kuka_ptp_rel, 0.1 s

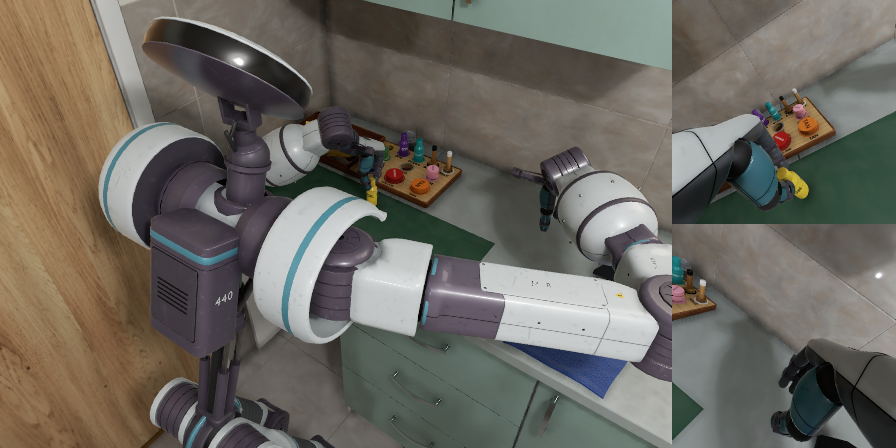R joints 102 71 -89 110 -120 56 -136, 716 -371 112, 0 0 -100, 100 7 0, 40, tips 21 28 153, 30 88 154, 6 88 155. L joints 56 34 -39 127 27 -101 53, 624 97 98, 0 -5 -100, -100 -1 0, 6, tips 21 -38 153, 24 -74 155, 9 -55 79. Torso joints 502. Base. Camera -392 -560 1004, 59 46 -66, 58 -81 -5

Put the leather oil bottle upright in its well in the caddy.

R: GRIP(40.1)
L: GRIP(0.0)
